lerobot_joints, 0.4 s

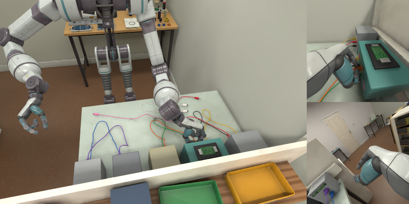R joints -5 60 -7 123 -14 -38 147, 607 -395 161, 74 51 -43, 57 -82 1, 12, tips 22 35 153, 23 80 155, 8 55 93. L joints 39 13 -10 88 -28 -92 110, 796 378 79, 53 7 -85, 14 -99 1, 0, tips 22 -44 132, 27 -70 136, 9 -56 78. Torso joints 536. Base. Camera 1180 28 943, -63 17 -76, 21 98 4
{"right_j1.pos": -5.3, "right_j2.pos": 59.6, "right_j3.pos": -6.8, "right_j4.pos": 122.9, "right_j5.pos": -14.0, "right_j6.pos": -38.4, "right_j7.pos": 146.6, "right_grip.pos": 10, "right_thumb_x.pos": 21.9, "right_thumb_y.pos": 35.5, "right_thumb_z.pos": 153.1, "right_index_x.pos": 23.3, "right_index_y.pos": 80.5, "right_index_z.pos": 154.7, "right_middle_x.pos": 8.3, "right_middle_y.pos": 54.5, "right_middle_z.pos": 93.2, "left_j1.pos": 38.7, "left_j2.pos": 12.6, "left_j3.pos": -10.1, "left_j4.pos": 88.1, "left_j5.pos": -27.8, "left_j6.pos": -91.9, "left_j7.pos": 110.2, "left_grip.pos": 0, "left_thumb_x.pos": 21.8, "left_thumb_y.pos": -43.9, "left_thumb_z.pos": 132.4, "left_index_x.pos": 26.9, "left_index_y.pos": -70.3, "left_index_z.pos": 136.4, "left_middle_x.pos": 8.8, "left_middle_y.pos": -56.4, "left_middle_z.pos": 78.5, "t1.pos": 535.6, "forward.pos": 0.0, "left.pos": 0.0, "turn_left.pos": 0.0}

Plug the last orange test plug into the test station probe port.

{"right_j1.pos": -4.8, "right_j2.pos": 59.6, "right_j3.pos": -7.2, "right_j4.pos": 122.5, "right_j5.pos": -13.8, "right_j6.pos": -38.3, "right_j7.pos": 146.4, "right_grip.pos": 10, "right_thumb_x.pos": 21.8, "right_thumb_y.pos": 34.8, "right_thumb_z.pos": 153.8, "right_index_x.pos": 23.3, "right_index_y.pos": 81.0, "right_index_z.pos": 154.8, "right_middle_x.pos": 8.3, "right_middle_y.pos": 54.6, "right_middle_z.pos": 93.3, "left_j1.pos": 40.0, "left_j2.pos": 13.6, "left_j3.pos": -12.0, "left_j4.pos": 86.2, "left_j5.pos": -26.3, "left_j6.pos": -91.9, "left_j7.pos": 111.6, "left_grip.pos": 0, "left_thumb_x.pos": 28.6, "left_thumb_y.pos": -65.7, "left_thumb_z.pos": 120.6, "left_index_x.pos": 32.6, "left_index_y.pos": -47.1, "left_index_z.pos": 121.2, "left_middle_x.pos": 8.8, "left_middle_y.pos": -56.4, "left_middle_z.pos": 78.6, "t1.pos": 536.1, "forward.pos": 0.1, "left.pos": 0.0, "turn_left.pos": 0.0}
